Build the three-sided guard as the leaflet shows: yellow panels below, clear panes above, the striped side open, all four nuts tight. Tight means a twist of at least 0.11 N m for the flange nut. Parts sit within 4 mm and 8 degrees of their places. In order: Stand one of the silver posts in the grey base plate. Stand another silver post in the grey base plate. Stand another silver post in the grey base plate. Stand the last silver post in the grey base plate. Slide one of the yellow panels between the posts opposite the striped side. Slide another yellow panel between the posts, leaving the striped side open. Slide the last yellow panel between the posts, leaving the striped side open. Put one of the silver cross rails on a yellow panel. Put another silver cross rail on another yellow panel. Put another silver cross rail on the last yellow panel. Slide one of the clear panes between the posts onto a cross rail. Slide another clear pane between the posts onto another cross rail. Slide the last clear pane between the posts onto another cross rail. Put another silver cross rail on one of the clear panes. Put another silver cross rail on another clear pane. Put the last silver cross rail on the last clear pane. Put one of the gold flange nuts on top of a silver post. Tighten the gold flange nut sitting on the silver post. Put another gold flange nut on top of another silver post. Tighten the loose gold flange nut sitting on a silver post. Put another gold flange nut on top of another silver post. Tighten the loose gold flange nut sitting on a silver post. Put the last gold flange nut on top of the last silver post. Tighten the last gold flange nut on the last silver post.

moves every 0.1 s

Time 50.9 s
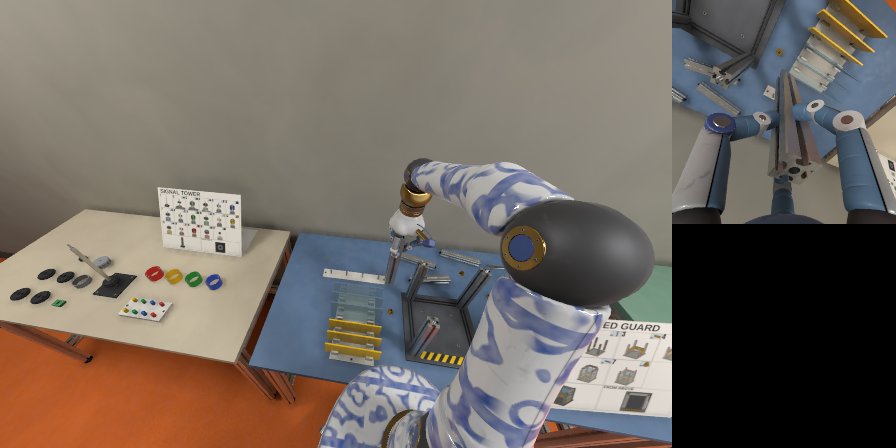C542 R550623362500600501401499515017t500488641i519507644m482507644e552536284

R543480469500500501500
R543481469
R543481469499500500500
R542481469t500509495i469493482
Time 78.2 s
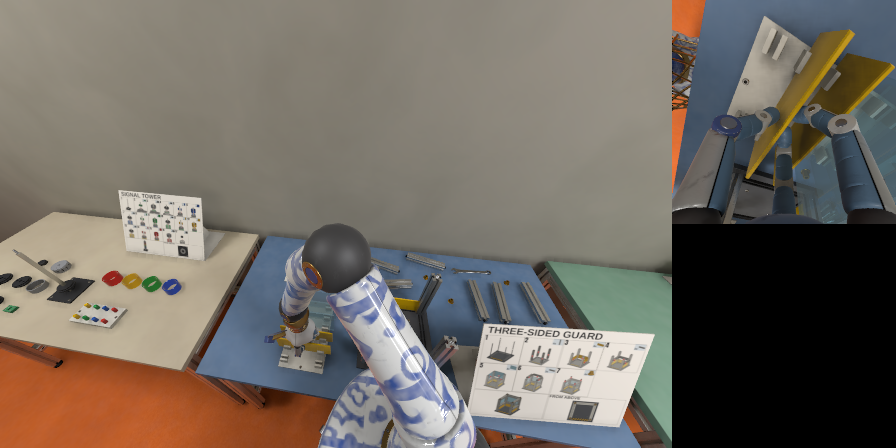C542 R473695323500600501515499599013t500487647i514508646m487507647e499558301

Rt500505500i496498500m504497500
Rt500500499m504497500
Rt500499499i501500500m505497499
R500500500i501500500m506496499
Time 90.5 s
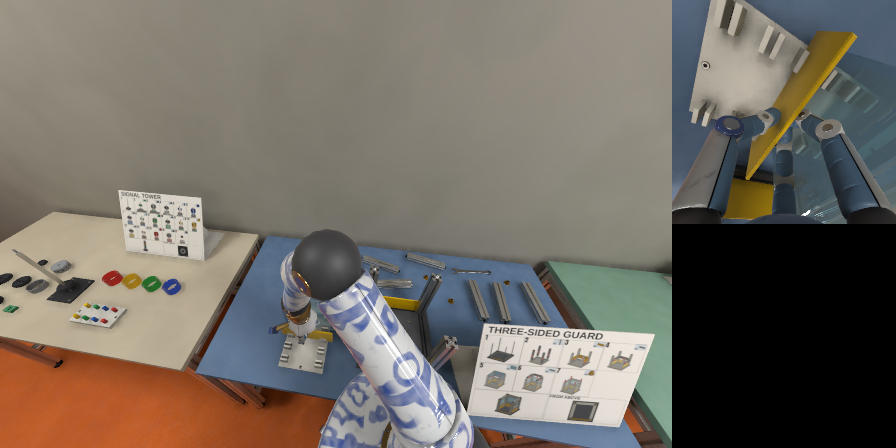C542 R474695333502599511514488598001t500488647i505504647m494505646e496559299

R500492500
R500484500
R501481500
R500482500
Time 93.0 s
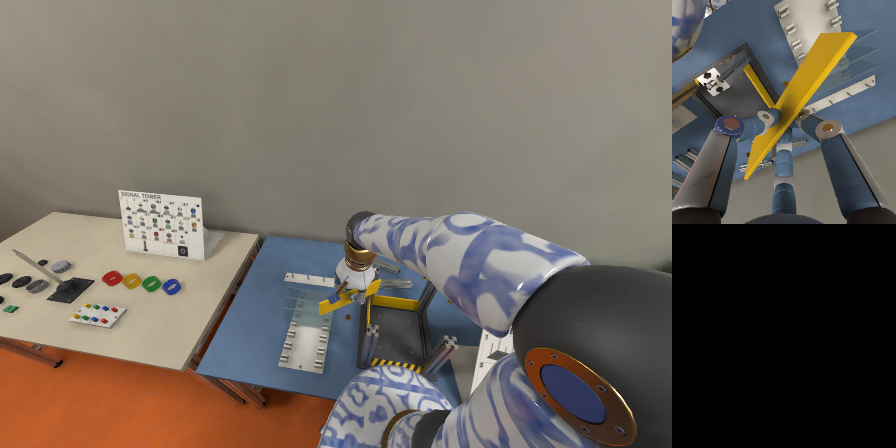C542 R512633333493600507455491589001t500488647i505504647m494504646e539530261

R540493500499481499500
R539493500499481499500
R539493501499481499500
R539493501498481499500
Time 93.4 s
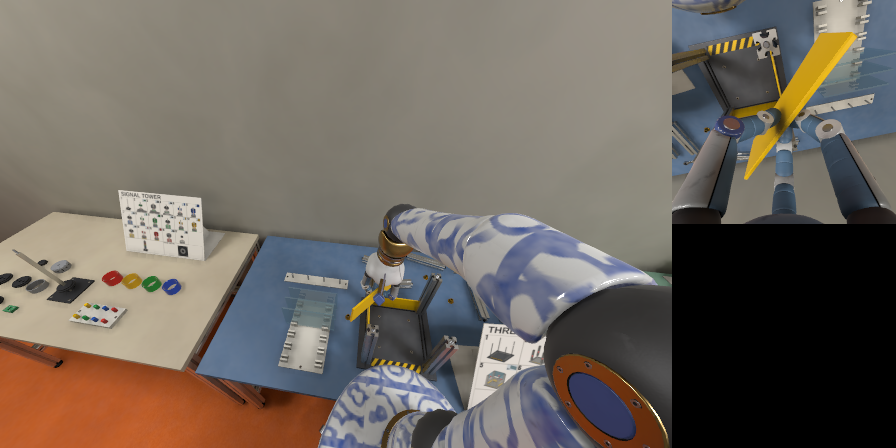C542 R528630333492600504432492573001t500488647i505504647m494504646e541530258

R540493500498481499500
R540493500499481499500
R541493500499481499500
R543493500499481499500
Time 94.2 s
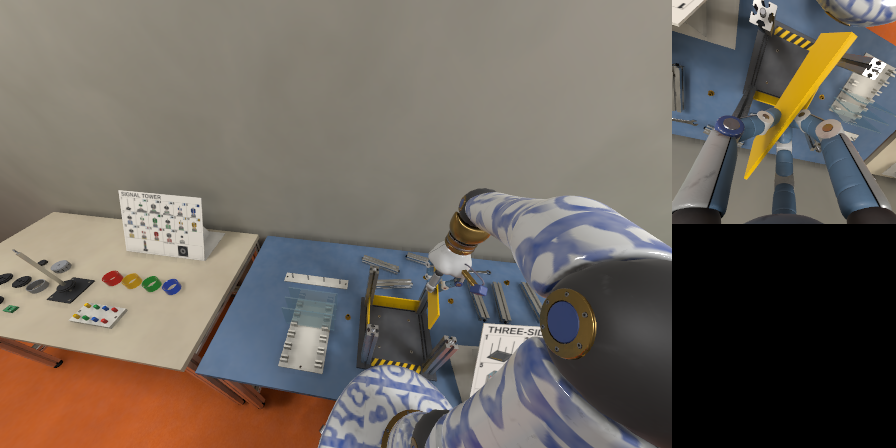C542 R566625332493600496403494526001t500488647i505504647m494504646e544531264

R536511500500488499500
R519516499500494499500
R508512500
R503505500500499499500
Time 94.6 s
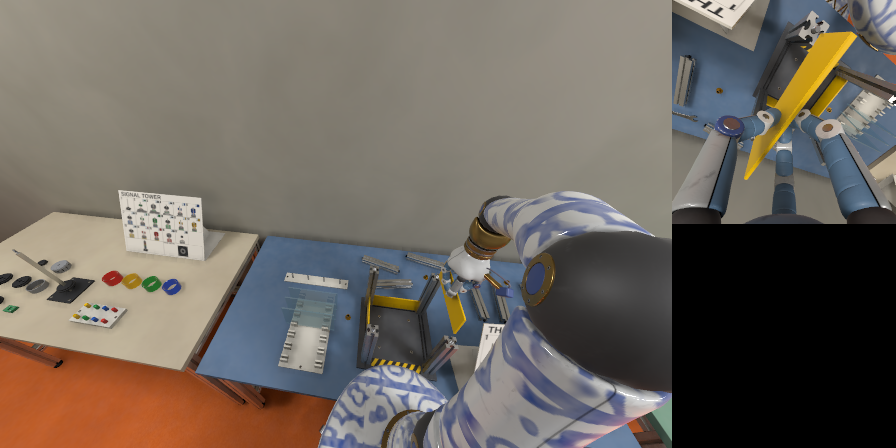C542 R577630332494600495401495514001t500488647i505504647m494504646e546532270

hold
R500500500
hold
hold
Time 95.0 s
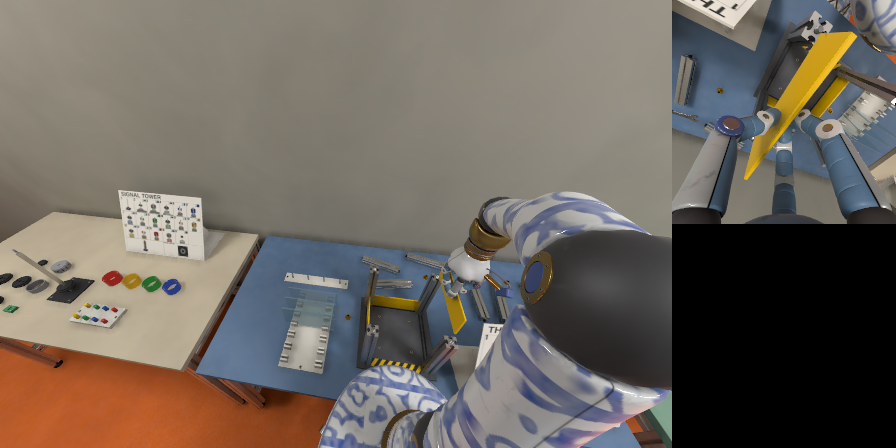C542 R577630332495600495401496514001t500488647i505504647m494504646e546532271

R500501500
R500504500
R500507500
R500509500
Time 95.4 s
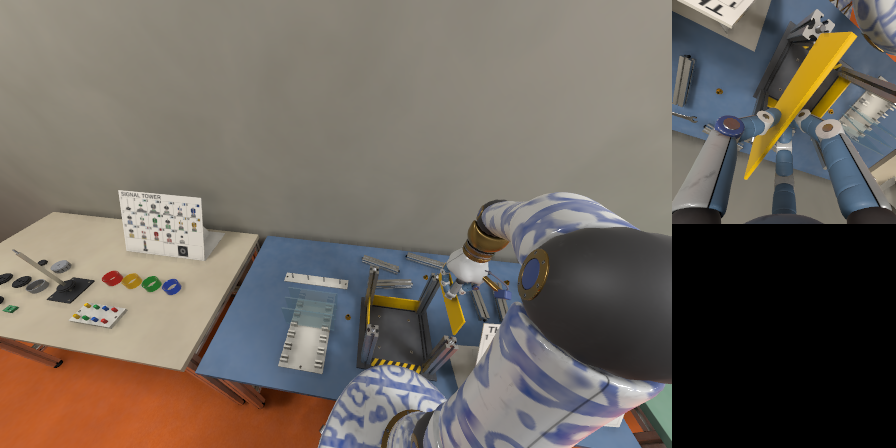C542 R577633332495600495401496514001t500488647i505504647m494504646e546532271

R500509500
R500509500
R500509500
R500507501
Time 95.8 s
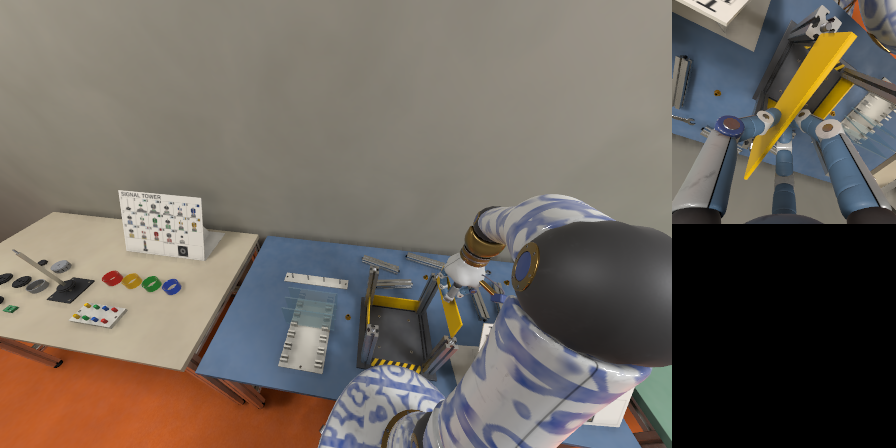C542 R577637332495600495401496514001t500488647i505504647m494504646e546532274

R500505502
R500503502
R500504501501500500500
R500506499502500499500
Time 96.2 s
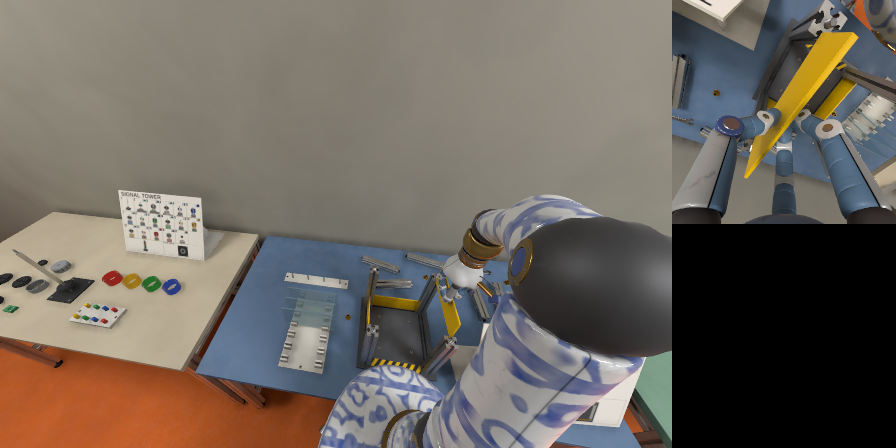C542 R577639333495600495401496514001t500488647i505504647m494504646e546533275

R500509497504500499500
R499509497505500499500
R500505497
hold
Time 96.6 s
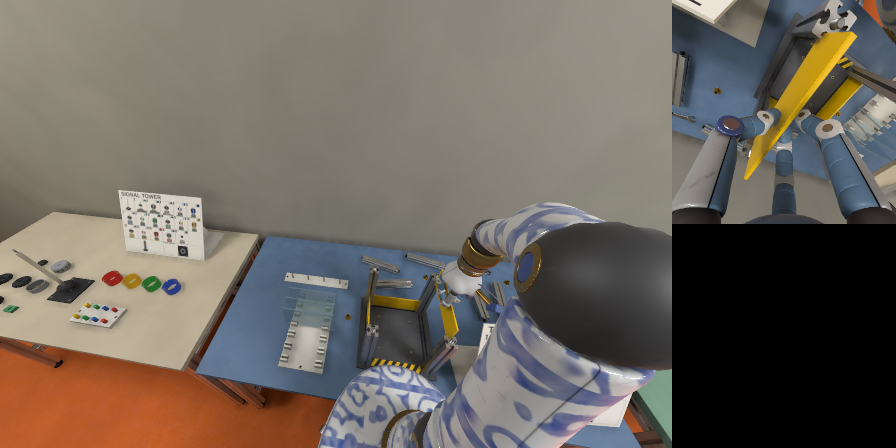C542 R577642332496600500401496513001t500488647i505504647m494504646e546532273

R500500500
hold
R500501500
R499510500
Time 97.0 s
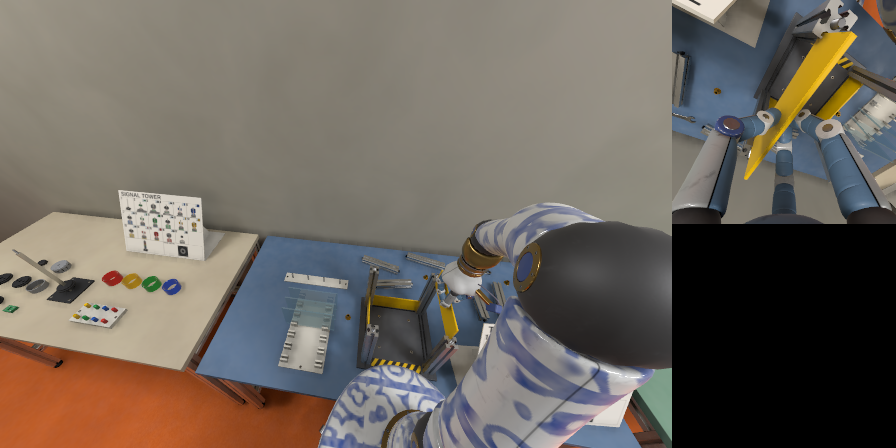C542 R577642332496600500401496513001t500488647i505504647m494504646e546532274

R499520500500500499500
R499528500500500498500
R499532500
R500535500500500499500
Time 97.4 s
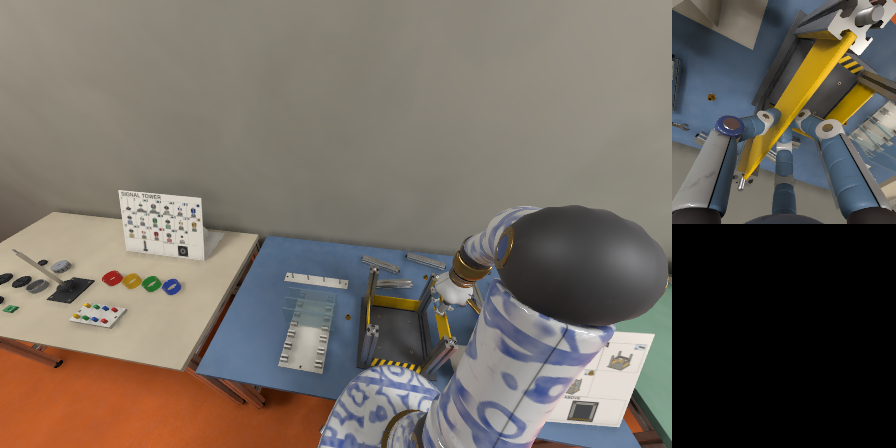C542 R576655332498600500401498513001t500488647i505504647m494504646e547534281

R500535500
R500535500
R500535500
R500536500e507516528
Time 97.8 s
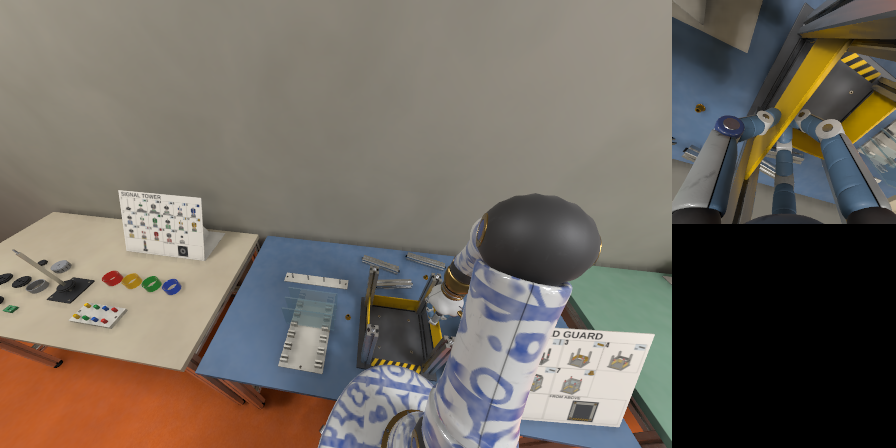C542 R576671332498600500401498513001t500488647i505504647m494504646e550540293

R500535500
R500535500
R500534500
R500529500i484490489
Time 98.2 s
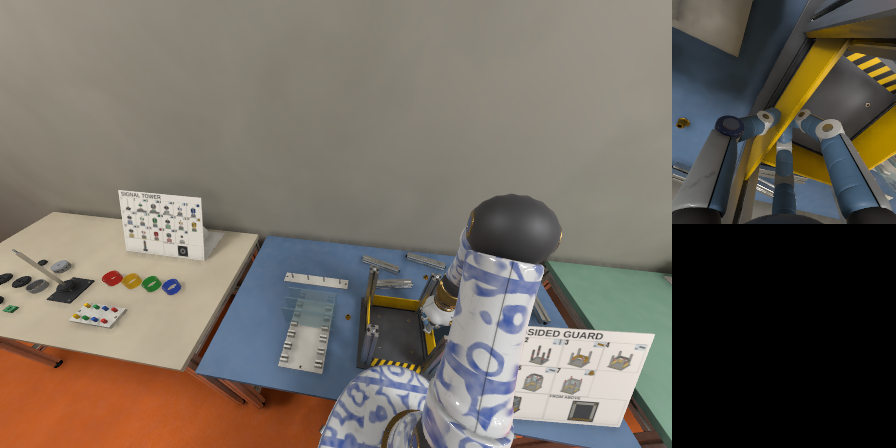C542 R576686332498600499401498513001t500488647i505504647m494504646e555548304

R500523500
R500517499
R500512500
R500509500
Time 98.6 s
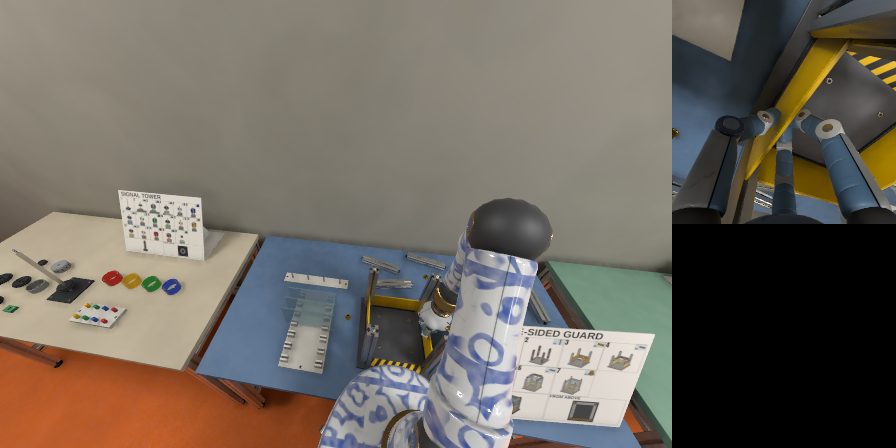C542 R576692332498600500401498513001t500488647i505504647m494504646e559553309

R500507500
R500504500
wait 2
Rt500507497i491494495m508495496
R500500500t500499500i499500500m501500500
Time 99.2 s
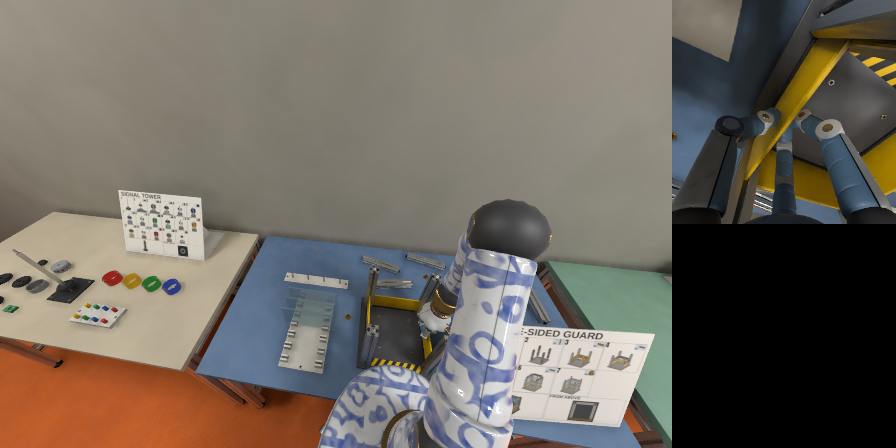C542 R576694332498600500401498513001t500488647i505504647m494504646e561554310

Ri501500500m499500500
R500498500t500499500i501501500m499501500
R500488500t500499499i502501499m498501499
R500475500t500501499i499499499m501499499
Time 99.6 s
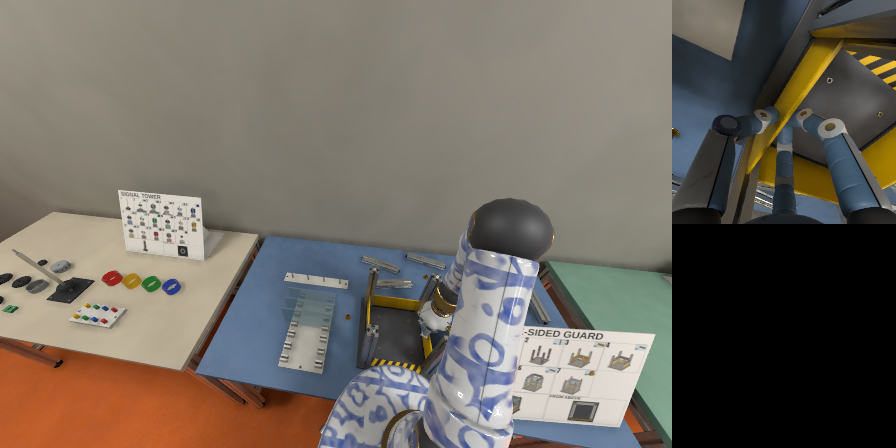C542 R576690332498600500401498513006t500485647i507506647m492506646e560553309

R500459500t500496499i505502499m495502499
R501447500t500490500i513506500m490505501e473469466
R503439499t500485500i516509500m485508501
R506438500t500483500i518510500m483510501
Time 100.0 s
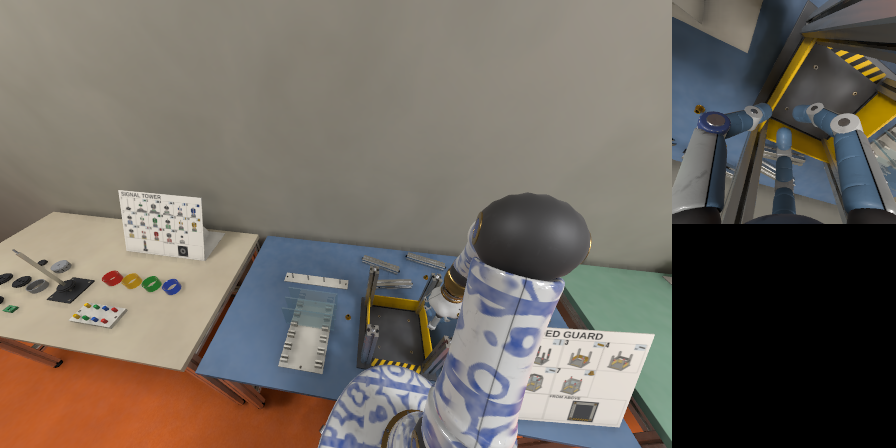C542 R577668332498600501401498513030t500474646i519511647m481511647e550541295

R518445499t500483500i517510500m483510500
R532457500t500487500i514508500m486508500
R545485507t500494500
R553511514t500498500i504502500
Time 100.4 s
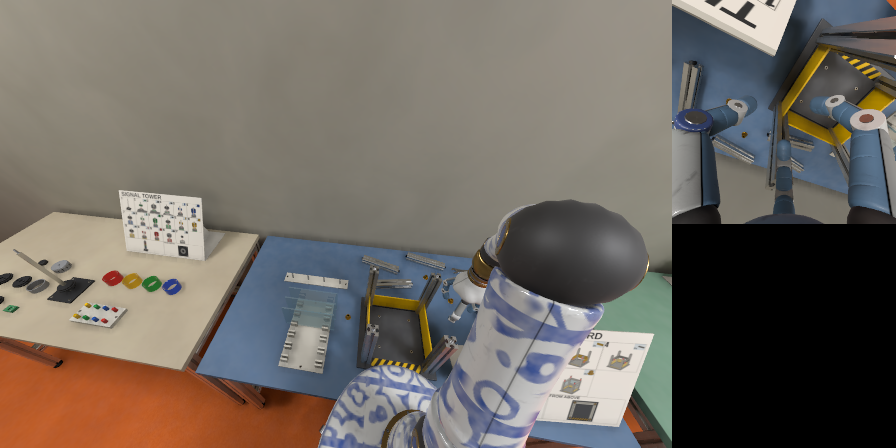C542 R592655334498600500401498513063t500460647i534520647m466520647e551537286

R555522524499500499500
R554521531
R552518536
R551516539e529537535
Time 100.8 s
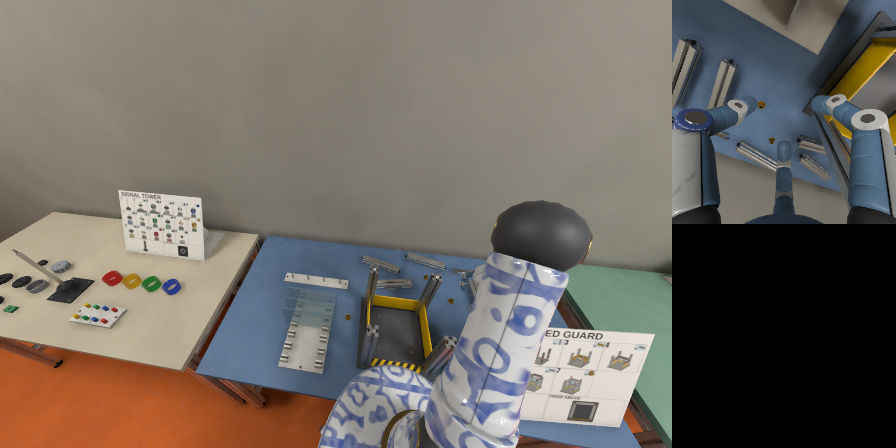C542 R614663347498600499401498513064t500459647i535520647m465520647e564549303

R549518540
R547522539
R543531536
R538540532
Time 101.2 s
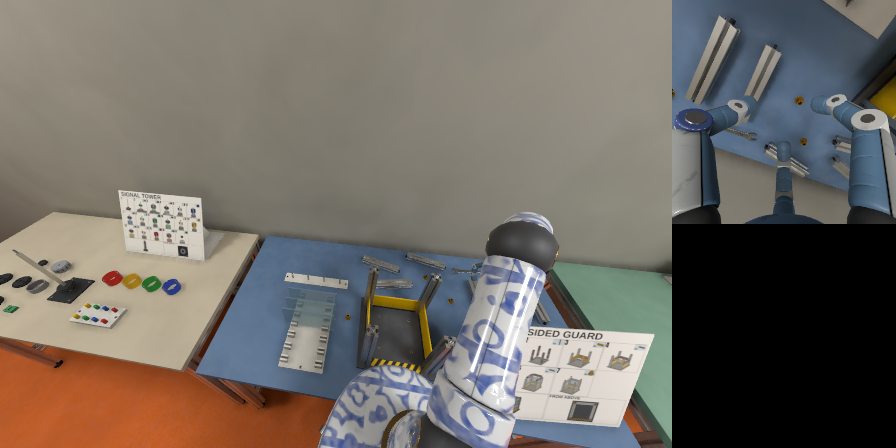C542 R633674362498600498401498513064t500459647i535520647m465520647e577569316

R528548525502500498500
R519551517
R511543509
R505532504
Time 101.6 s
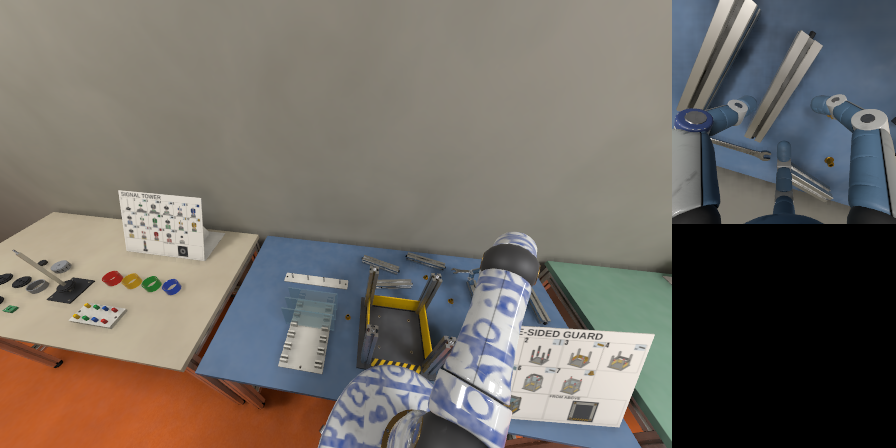C542 R640693368499600499401499513064t500459647i535520647m465520647e586590321

R501517501
hold
hold
hold
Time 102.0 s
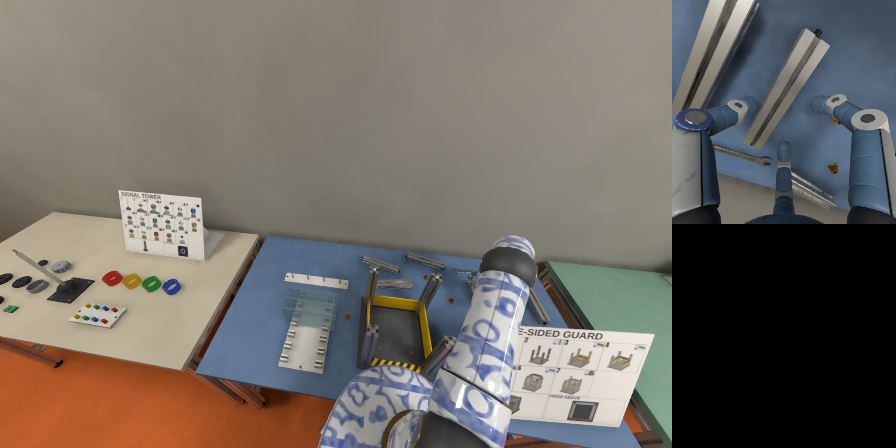C542 R640696369500600500401500513064t500459647i535520647m465520647e587592322

R500506500
R501513500t500503500i498499500m503498500
R501518500t500508500i493496500m508496500
R500519500t500512500i490494500m511494500e501515504
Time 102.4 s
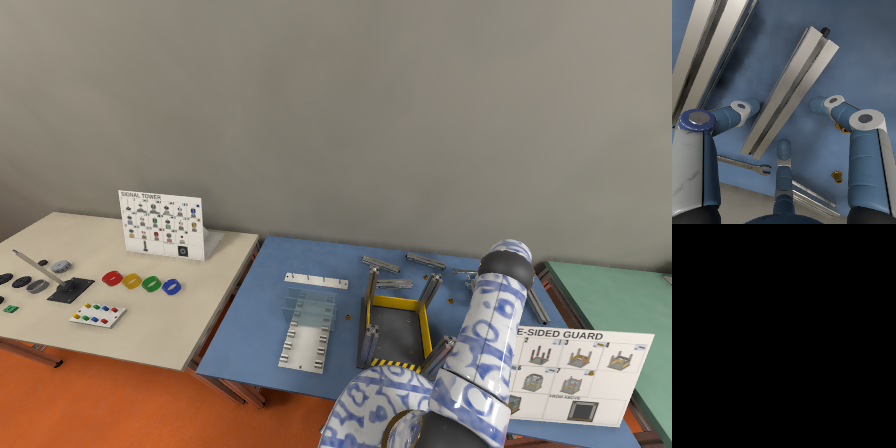C542 R640701369500600500401500513055t500464647i531518647m469518647e588596322

R500517500t500512500i490494500m511494500e500514504
R500513500500500500500t500512500i490494500m511493500
R499508500t500498500i489494500m510494500
Rt500502498i498498498m503498498
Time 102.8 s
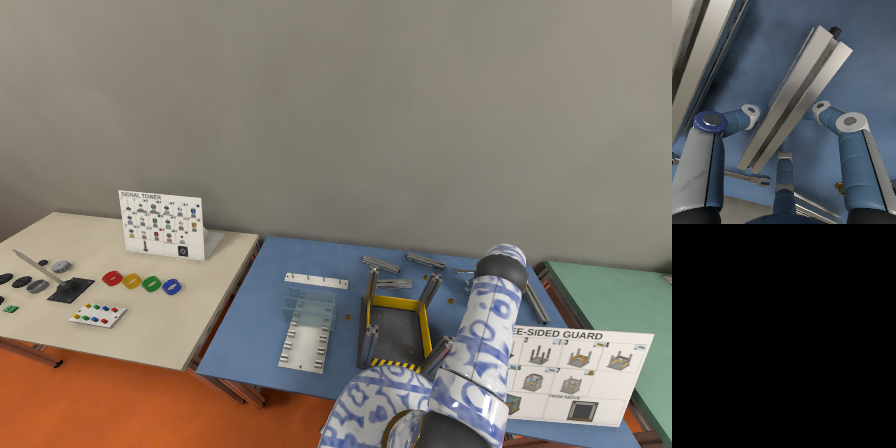C542 R640706369500600500401500513035t500471647i520513647m480513648e588600323

Rt500507497i494496496m506495495
Rt500513496i491494494m510493493
hold
Rt500512496
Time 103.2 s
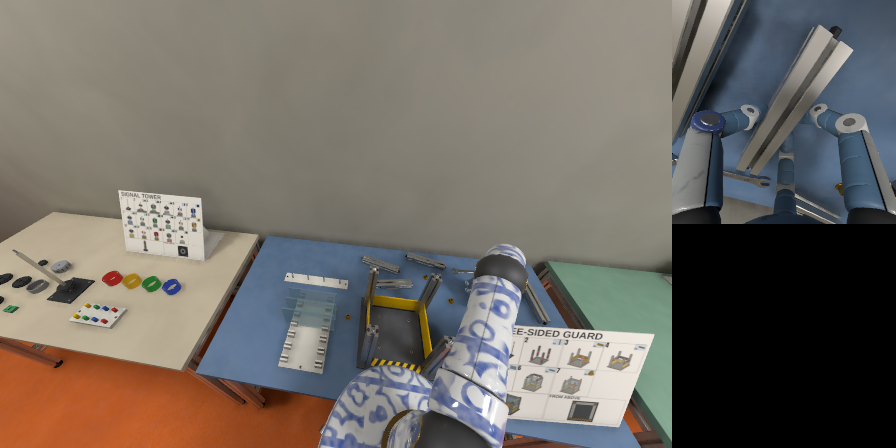C542 R640706369500600500401500513029t500472646i516512644m484512644e588600323

hold
R500499500
R500493500
R500486500
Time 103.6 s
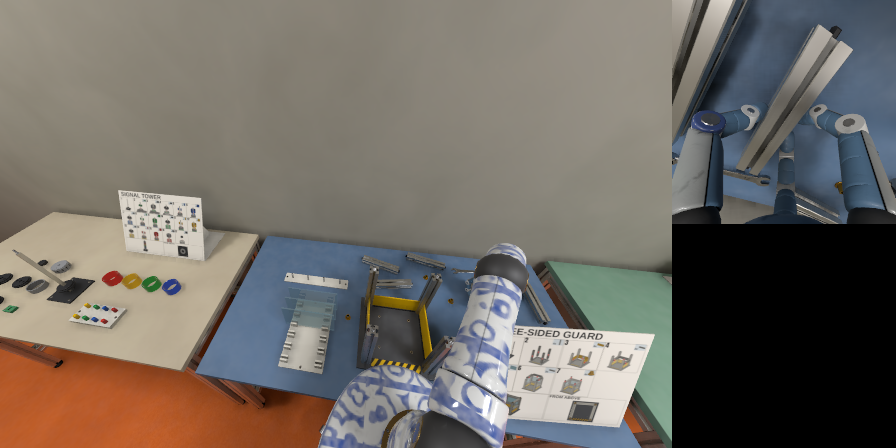C542 R640704368500600499401500513028t500473646i516512644m485513644e588600323

R500481500
R500482500
R500487500
hold
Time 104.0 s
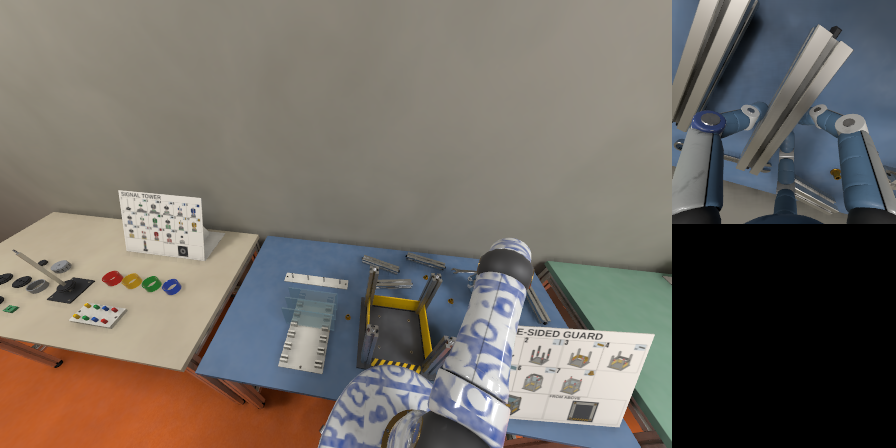C542 R640699369500600500401500513028t500473646i516512644m485513644e587595322

hold
hold
R500486500500502500500
R500472500500505500500
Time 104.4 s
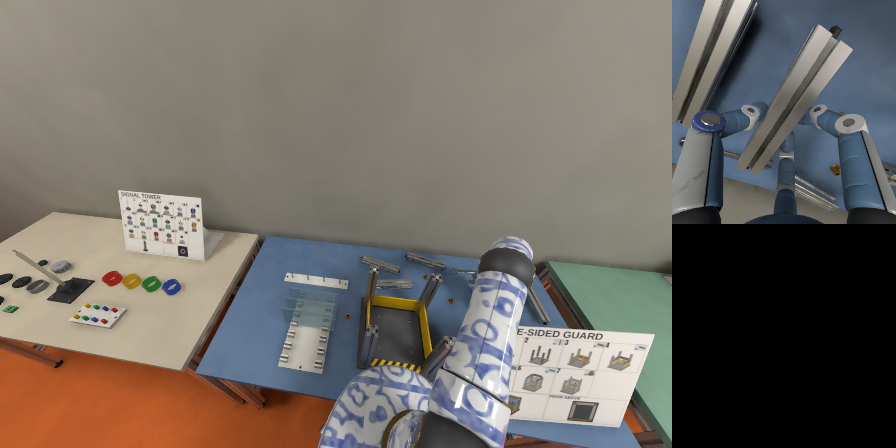C542 R640695369500600500401500515028t500473646i516512644m485513644e587594322

R500458500499507499500
R500450499499509500500
R499445499499511500500
R496444499499513500500
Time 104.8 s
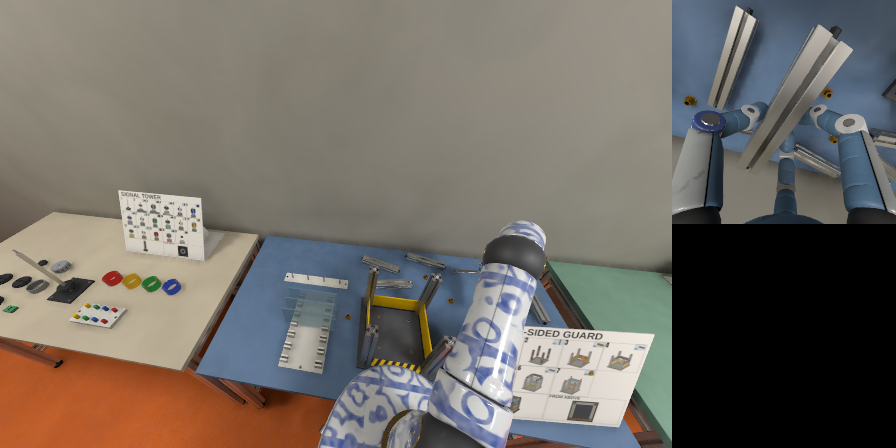C542 R640674368500600499404500530028t500473646i516512644m485513644e583582320

R491446500499515500500e483474496
R486449499499517500500
R481454499498518500500
R478459498498519500500
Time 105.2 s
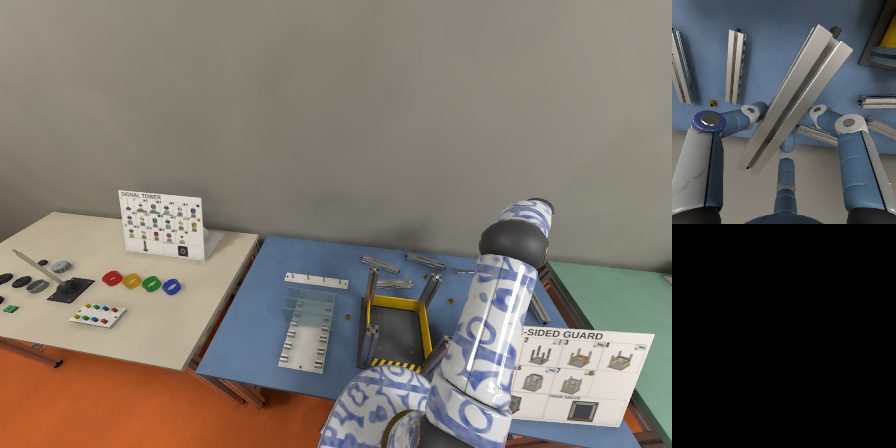C542 R634654368500600498415502553028t500473646i516512644m485513644e576570318

R474466497498519501500
R471471497499519501500
R469476497499519501500
R466480498498518501500
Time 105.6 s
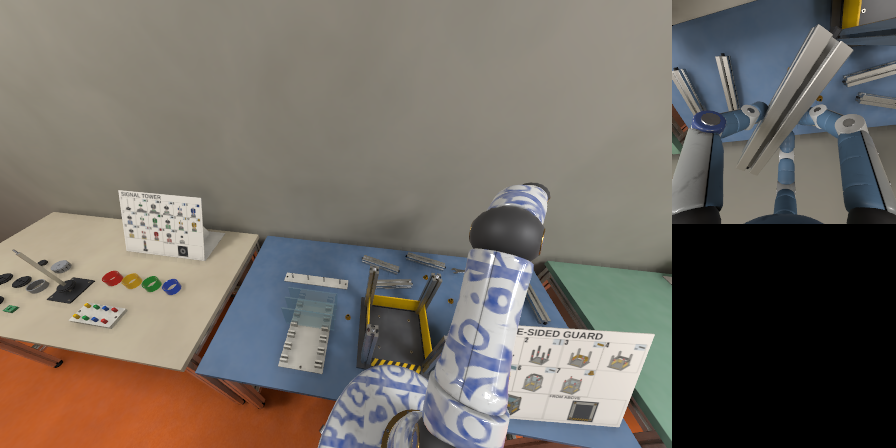C542 R621642367499600497433502574028t500473646i516512644m485513644e566560314

R464483497498518501500
R461485497498519500500e471484494
R459488496498519501500e470485493
R457490497499519501500
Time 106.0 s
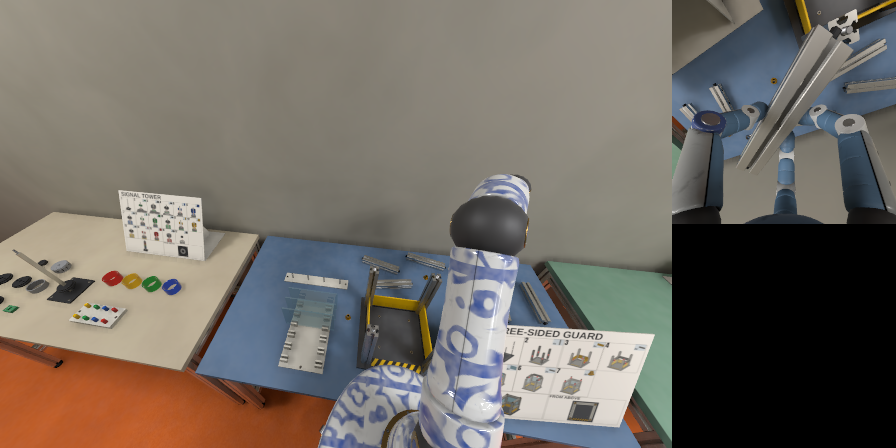C542 R605637366498600496456503590028t500473646i516512644m485513644e554553311

R457491496499519501500
R456490496498519501500
R453490496498518501500
R451492496499518501500
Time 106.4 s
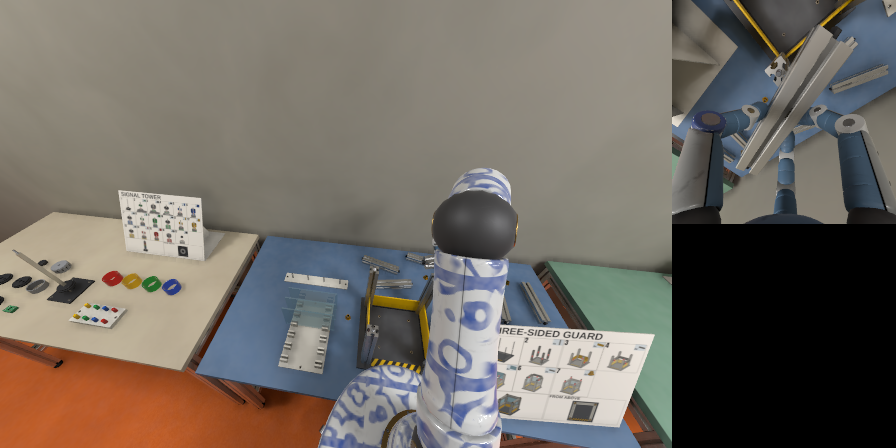C542 R585633364496600496482503598028t500473646i516513644m485513644e543547305

R448494495499518501500
R448497495499517502500e476491484
R449505496499516502500
R454513496499515501500
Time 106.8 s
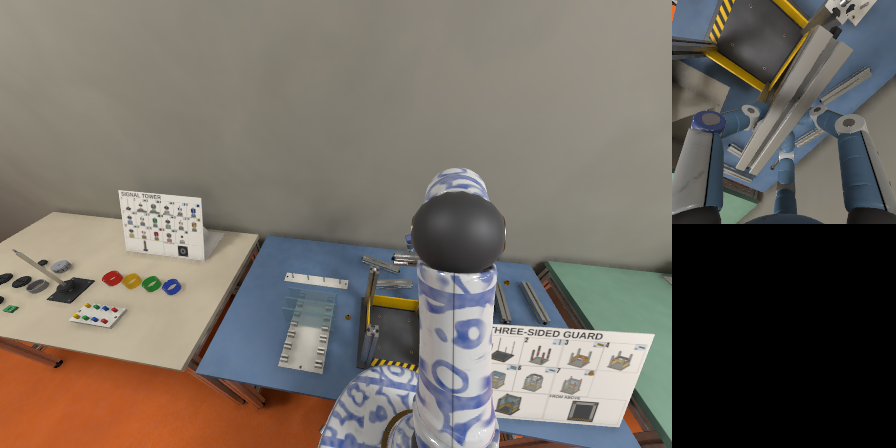C542 R563634362494600497507504600028t500473646i516513644m485513644e533542298

R469518497499511501500
R485520499500507501500i495493497m505492497
R496514500
R499504500
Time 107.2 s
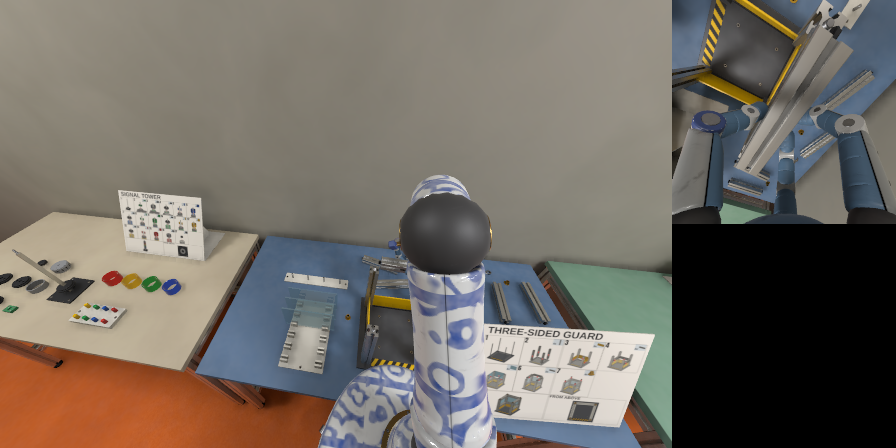C542 R557641362493600497516504599028t500473646i516512644m485513644e530543298

hold
hold
hold
R500501500
R500502500500500499500
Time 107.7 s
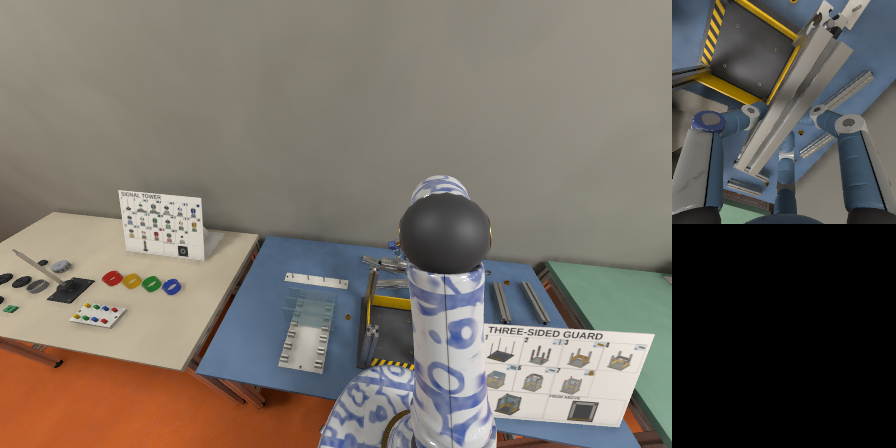C542 R557642362493600497515504599028t500473646i516512644m485513644e530543298

R500504500
R500504499
R501505499
R501506500
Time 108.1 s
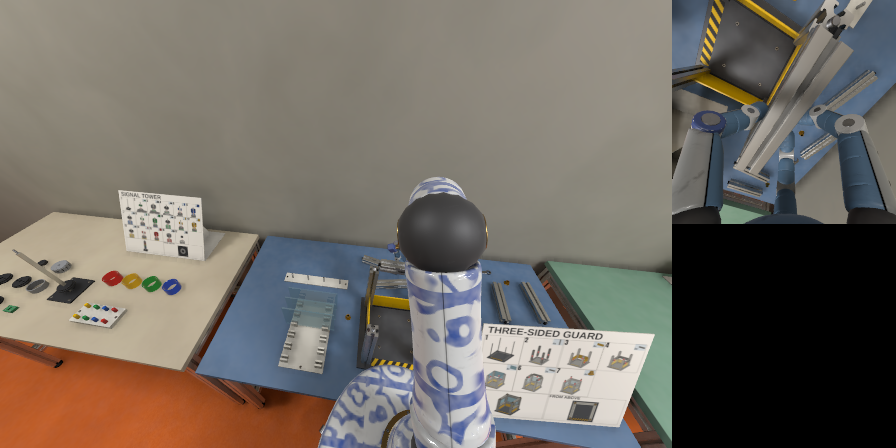C542 R557644362493600497515504599028t500473646i515512644m485513644e529543299

R501506500
R501505500
R502503500
R502502500
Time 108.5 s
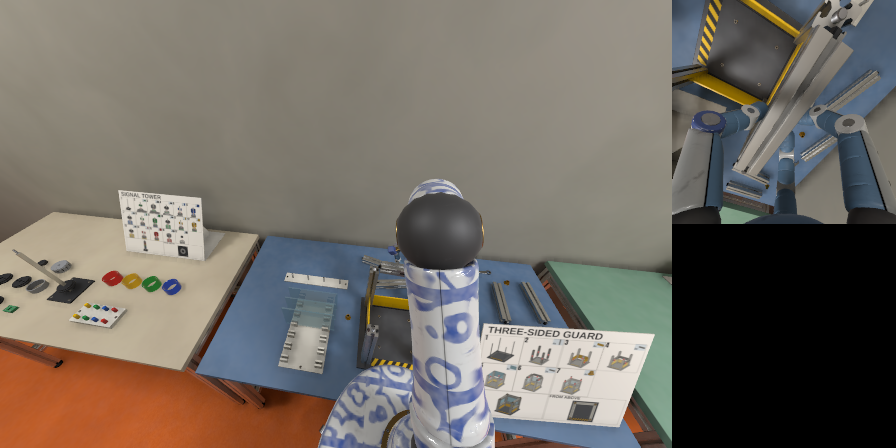C542 R558647362493600497515504599028t500473646i515512644m485513644e529544300

R500503500500500498500i496492497m505491496
R499505499500500496500
R498508500499500495500
R498509500499500496500
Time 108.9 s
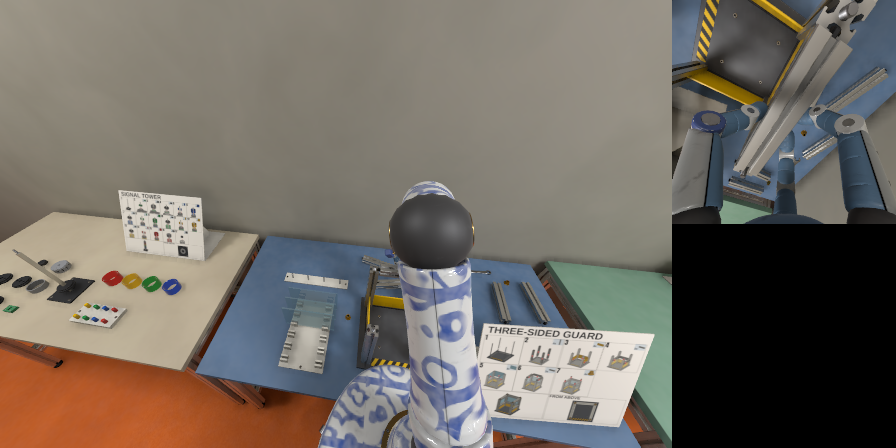C542 R557650362499600496516504599028t500473646i516512644m486512644e527545301

R498506500
R500501499500500499500
hold
hold
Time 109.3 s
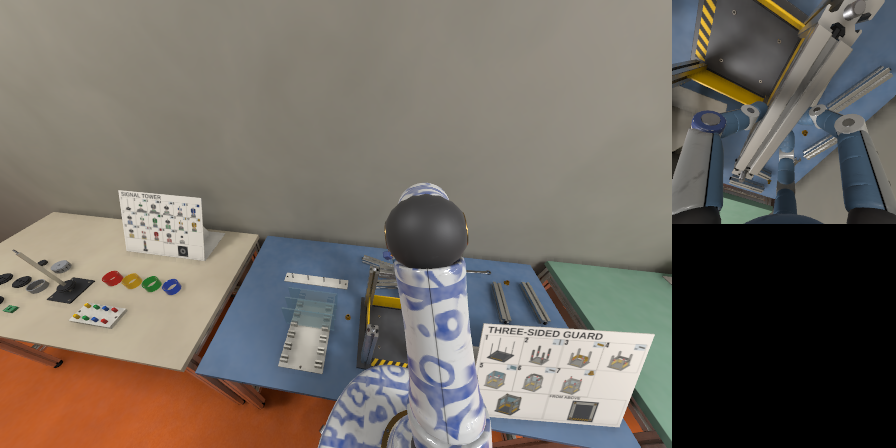C542 R557651362500600496516504599028t500473646i516512644m486512644e526546301

R500509500
R500519500
R500528501499500501500
R500532501
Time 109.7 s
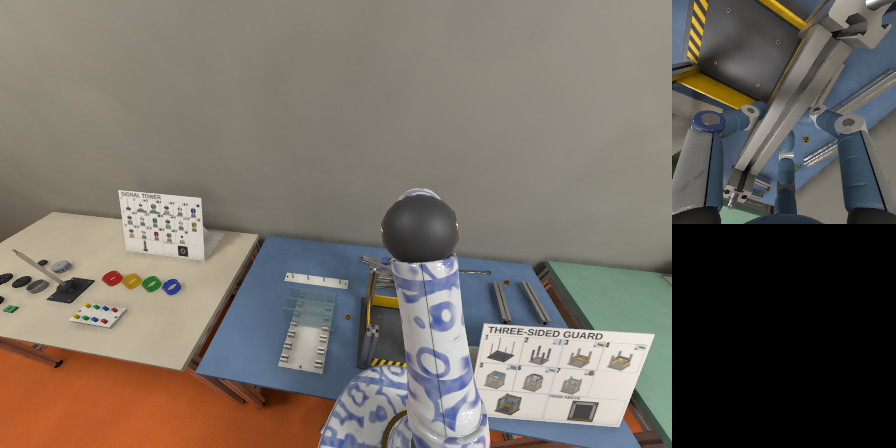C542 R557660362500600495516505599028t500472646i516512644m486512644e526549305

R500535500e498516518
R500535499e497516517
R500534499
R500533500
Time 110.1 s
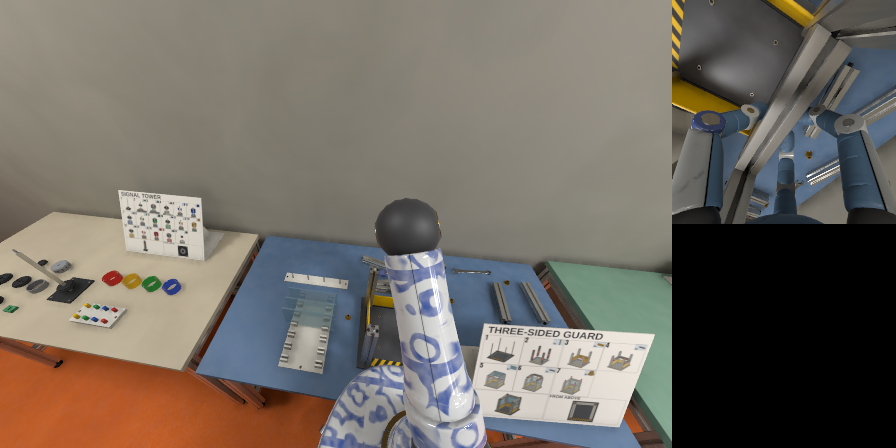C542 R557676362499600495516505599028t500472646i515512644m486512644e526556313

R500528500
R500522500
R500515500
R500511500
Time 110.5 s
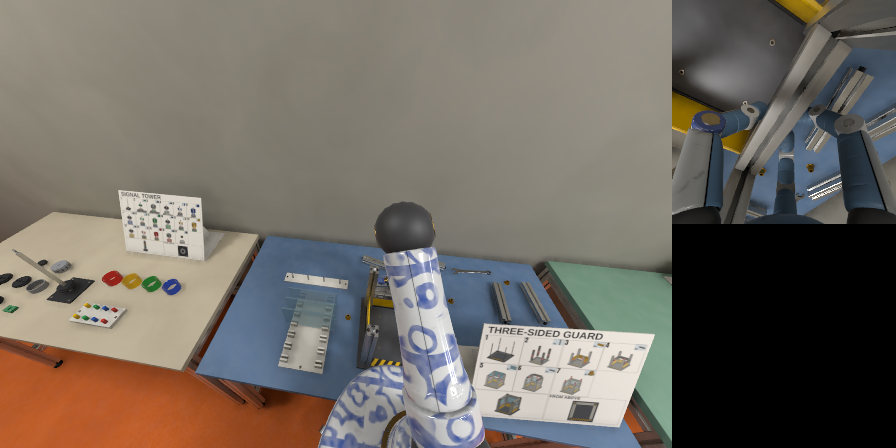C542 R557685362500600495516505599027t500472647i515512644m486512644e527562319

R500509500
R500507500
hold
Ri497492498m504491498
